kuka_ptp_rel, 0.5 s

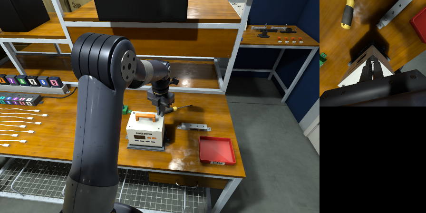R joints 13 40 77 0 64 -167, 542 -108 148, -2 0 -100, -43 -90 1, 8. Torso joints 575. Base. Camera -9 -187 710, 72 11 -68, 13 -99 -3

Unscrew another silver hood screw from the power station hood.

PTP_REL {A1 0.25, A2 -0.27, A3 0.51, A4 0.69, A5 -0.83, A6 62.64}
GRIP(22.8)
